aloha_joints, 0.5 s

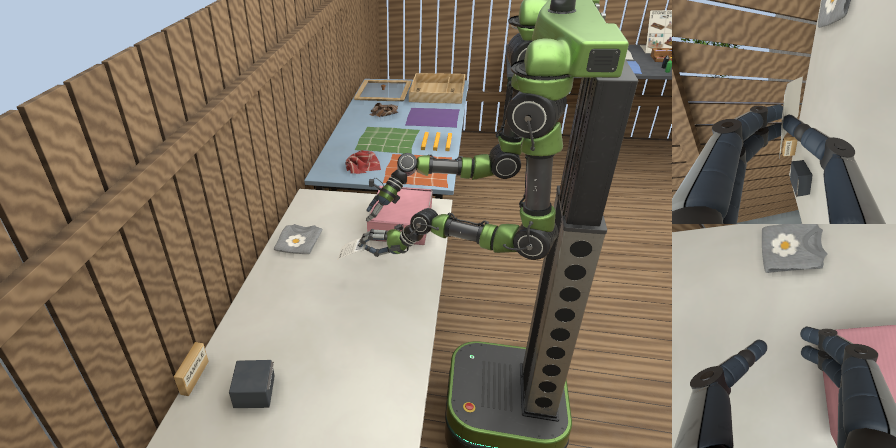R joints -6 -1 94 42 -62 73, 582 -113 192, 57 0 -82, 0 -100 0, 37, tips 0 -28 146, 12 26 147, -12 26 146. L joints -19 -14 101 -15 -52 25, 558 126 226, 98 0 -21, -21 -1 -98, 0, tips 0 6 144, 12 -8 146, -12 -6 146. Torso joints 828. Base. Camera 227 1524 1299, 24 -79 -56, -97 -24 -7
[-0.337, -0.236, 1.758, -0.263, -0.900, 0.442, 0.00, 0.000, 0.006, 0.144, 0.012, -0.008, 0.146, -0.012, -0.006, 0.146, -0.099, -0.021, 1.648, 0.740, -1.086, 1.269, 0.29, 0.000, -0.028, 0.146, 0.012, 0.026, 0.147, -0.012, 0.026, 0.146, 0.828, 0.000, 0.000, 0.000]

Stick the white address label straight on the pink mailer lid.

[-0.335, -0.236, 1.758, -0.261, -0.899, 0.440, 0.00, 0.000, -0.001, 0.141, 0.012, -0.002, 0.144, -0.012, 0.004, 0.141, -0.100, -0.022, 1.649, 0.739, -1.085, 1.270, 0.29, 0.000, -0.028, 0.146, 0.012, 0.026, 0.147, -0.012, 0.026, 0.146, 0.828, -0.035, -0.147, 0.003]
